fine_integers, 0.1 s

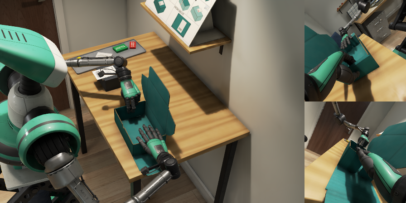R 444 -110 12, -4 56 -82, 11 82 56, 28, tips 51 105 75, 26 141 100, 4 154 102, -17 145 97, -40 125 83. L 466 117 56, 0 -20 -98, 7 98 -20, 7, tips 15 -36 123, 23 -58 124, 6 -58 123, -10 -44 56, -22 -42 51. Base. Camera -45 -1075 1255, 35 66 -66, 89 -45 2
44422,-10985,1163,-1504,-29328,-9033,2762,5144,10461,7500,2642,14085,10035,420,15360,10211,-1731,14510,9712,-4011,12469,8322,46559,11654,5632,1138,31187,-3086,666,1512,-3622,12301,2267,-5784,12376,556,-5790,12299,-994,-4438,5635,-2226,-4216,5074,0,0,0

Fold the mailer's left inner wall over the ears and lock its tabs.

44256,-10973,-17,-1556,-29225,-8810,2923,5015,10328,7751,2710,14330,9709,478,15321,10181,-1724,14524,9696,-3967,12065,8729,46691,11656,5427,997,31348,-2154,52,1897,-6530,10974,2114,-4702,11894,520,-4805,11798,-984,-4353,5552,-2197,-4214,5075,-3,4,1
